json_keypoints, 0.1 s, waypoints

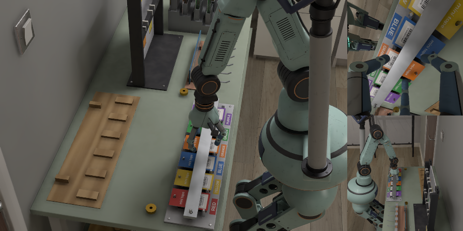R 245 98 868, -1 1 -100, 100 0 -1, 76, tips 0 -46 146, 40 23 147, -40 23 147. Base. Camera 104 1310 2121, 14 -72 -68, -98 -19 0
{"arm": {"points": [246.0, 97.1, 988.2, 197.4, 98.1, 868.5, 293.1, 98.4, 867.9], "thumb": [0.0, -45.7, 146.3], "index": [39.8, 22.7, 146.6], "middle": [-39.9, 22.8, 146.5]}, "base": [0.0, 0.0, 0.000]}

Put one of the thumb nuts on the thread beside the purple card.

{"arm": {"points": [245.8, 94.5, 990.1, 201.6, 96.0, 869.9, 290.8, 96.8, 870.3], "thumb": [0.0, -39.6, 146.3], "index": [34.7, 19.6, 146.6], "middle": [-34.5, 19.7, 146.5]}, "base": [-0.2, -0.1, 0.000]}
